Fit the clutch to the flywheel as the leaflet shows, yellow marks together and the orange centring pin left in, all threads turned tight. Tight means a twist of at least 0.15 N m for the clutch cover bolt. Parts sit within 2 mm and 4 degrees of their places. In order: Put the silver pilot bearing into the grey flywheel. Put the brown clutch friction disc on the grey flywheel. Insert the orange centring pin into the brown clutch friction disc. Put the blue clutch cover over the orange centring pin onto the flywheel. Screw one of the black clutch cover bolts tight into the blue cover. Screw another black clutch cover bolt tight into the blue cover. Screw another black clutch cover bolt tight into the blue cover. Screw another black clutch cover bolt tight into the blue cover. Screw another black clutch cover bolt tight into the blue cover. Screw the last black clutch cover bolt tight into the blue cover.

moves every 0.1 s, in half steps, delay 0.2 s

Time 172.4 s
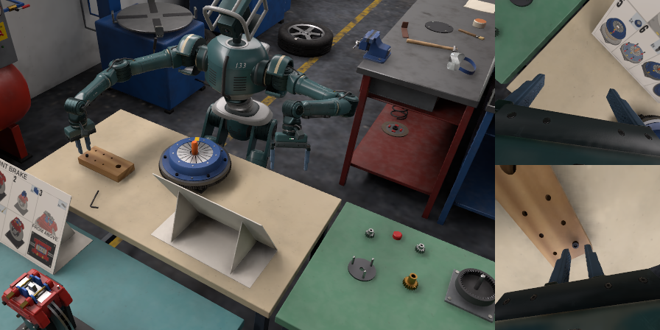C539 R346804634500600500429501430025e375745703 L551767573500590457400500500110e609737639

R502512502
R501524504498500502500
R499526506
R499520504
hold
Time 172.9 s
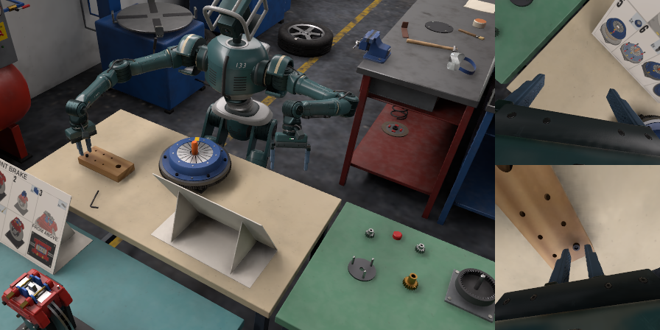C539 R347807634500600500429500430025e375746704 L551767573500590457400500500110e609737639

hold
hold
R500500500500500500474
hold
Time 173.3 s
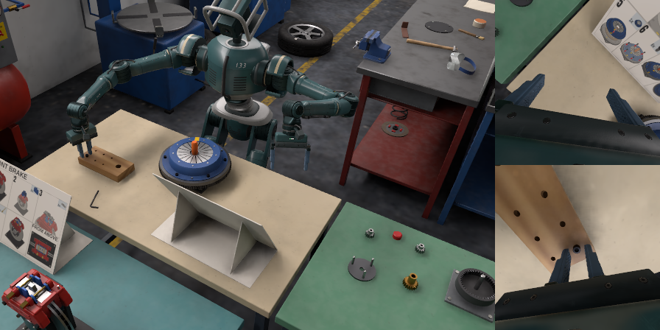C539 R347809635499600499429499430025e375747705 L551767573500590457400500500110e609737639

hold
hold
hold
hold
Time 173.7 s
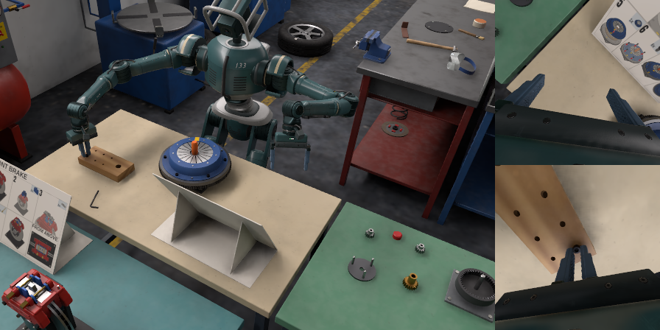C539 R347810635499600499429499430012e375747705 L551767573500590457400500500110e609737639

R500466500
R502432500
R516410503
R537416507500496498500
R569442514500492498500
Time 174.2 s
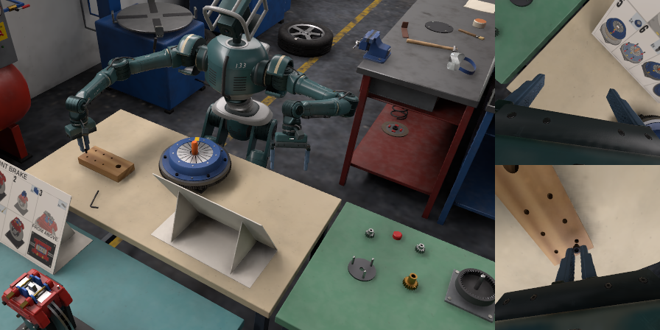C539 R347800635499600499429499430012e374745706 L551767573500590457400500500110e609737639

R596476519502490500500
R610498521502490500500
R612502522500488498500e491496527
R614502522500488498500
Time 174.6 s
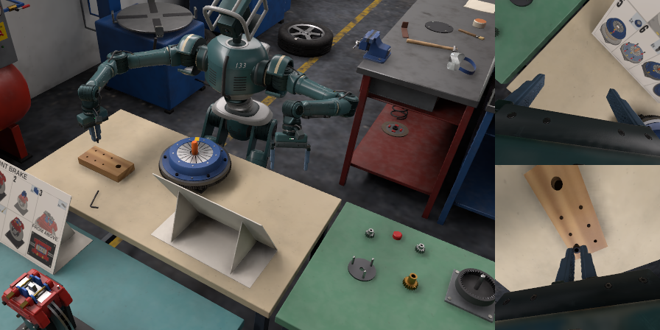C539 R363790638499600499433499426012e371740712 L551767573500590457400500500110e609737639

R612502522500488498500
R612502522500488498500
R614502522500488498500
R614500522502488498500
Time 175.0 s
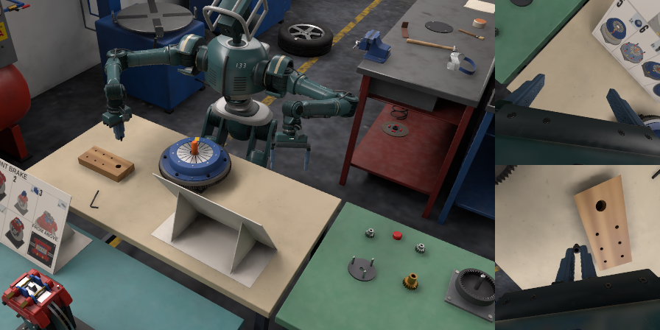C539 R386790642499600499440499420012e370740717 L551767573500590457400500500110e609738639

R612502522502488498500
R612502520500488498500
R612502520500488498500
R610500521500490498500
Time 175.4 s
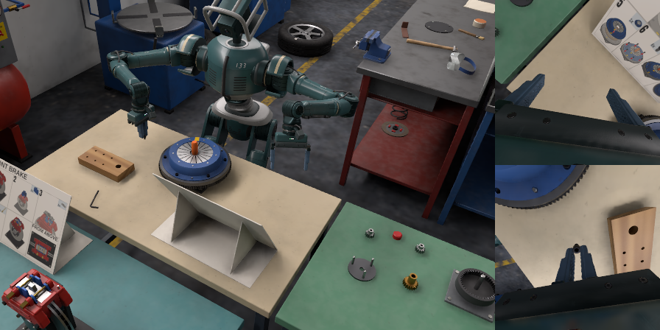C539 R409791647499600500447499415012e371741714 L551767572500590457400500500110e609738639

R610502521500490498500e521498447
R604504520500488498500
R596510519500488500500
R565522511
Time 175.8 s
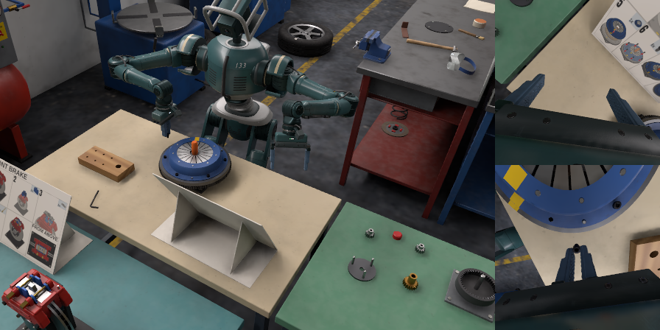C539 R432791652500600499454499411012e375741704 L550767573500590457400500500110e609737639

R533528506500498498500
R512520502
R502508500
hold
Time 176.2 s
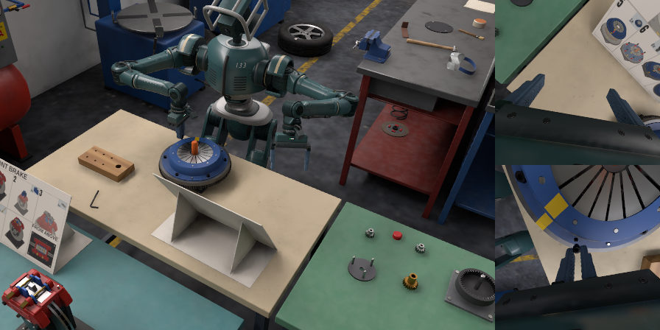C539 R444795654500600500457500410012e380743694 L551768573500590457400500500110e609737639

hold
R502508498502498500500
R505514497
R505516497
R502514498
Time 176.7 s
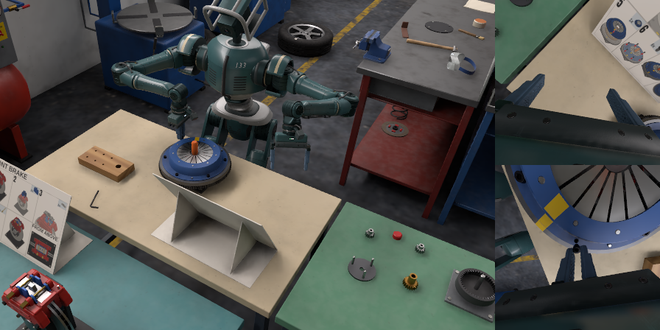C539 R444796654500600500458500409012e380744694 L551767573500590457400500500110e609737639

R500514500
R500514500500502500500
R500508500500520500500
R500504502500540500500
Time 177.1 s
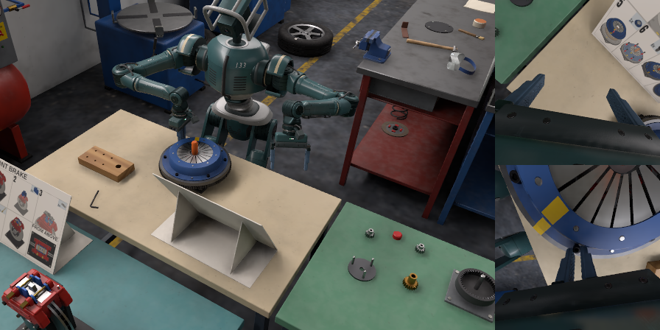C539 R445799653500600500458500409012e381746693 L551767573500590457400500500110e609737639

R502504502500552500500
R502504502500556500500
R502504500500558500500
R500504500500556500500
